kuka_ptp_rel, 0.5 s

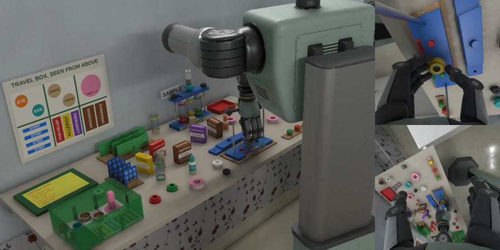R joints 139 53 -132 123 -74 23 -27, 443 -300 1209, 0 1 -100, -100 1 0, 126, tips 0 -75 145, 23 74 147, 0 74 147, -23 74 147. L joints 86 3 -111 92 -69 -2 -3, 426 -40 962, -6 0 -100, 100 -5 -6, 32, tips 0 24 144, 23 -18 146, 0 -26 147, -23 -18 146. Torso joints 899. Base. Camera -948 741 1759, 84 -33 -42, -39 -92 -6

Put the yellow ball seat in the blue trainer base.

R: PTP_REL {A1 0.04, A2 0.11, A3 -0.05, A4 0.00, A5 -0.03, A6 -0.02, A7 -0.11}
L: PTP_REL {A1 -0.40, A2 -0.24, A3 -0.28, A4 -0.52, A5 0.27, A6 -0.22, A7 -0.24}
L: GRIP(17.6)
